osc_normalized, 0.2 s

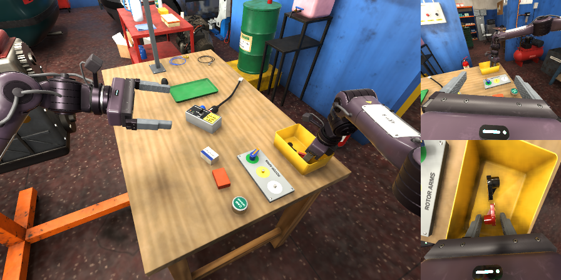R 695 -232 24, 16 15 -98, 86 -51 6, 40. L 516 206 318, 37 -89 -25, -93 -34 -16, 110. Camera 136 18 619, 69 14 -71, 20 -98 0

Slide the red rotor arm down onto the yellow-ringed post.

[0.000, 0.000, 0.000, -0.001, 0.003, 0.002, 0.98, 0.000, 0.000, 0.000, 0.000, 0.000, 0.000, -1.00]
